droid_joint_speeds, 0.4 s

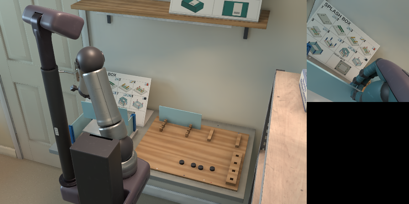R joints -62 22 -17 115 -73 30 111, 461 283 275, 19 -1 -98, 98 -4 19, 0, tips 15 41 124, 24 53 126, 7 55 125, -10 43 56, -22 41 51. Torso joints 787. Base. Camera -816 -474 1202, 80 30 -53, 35 -94 -1

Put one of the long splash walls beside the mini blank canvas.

[-0.07, 0.07, 0.22, -0.10, 0.40, 0.18, -0.16, 1.00, 0.000, 0.000, 0.000, 0.000, 0.000, 0.000, 0.000, 0.000, 0.000, 0.000, 0.000, 0.000, 0.000, 0.000, 0.000, 0.000, 0.000, 0.000, 0.000]
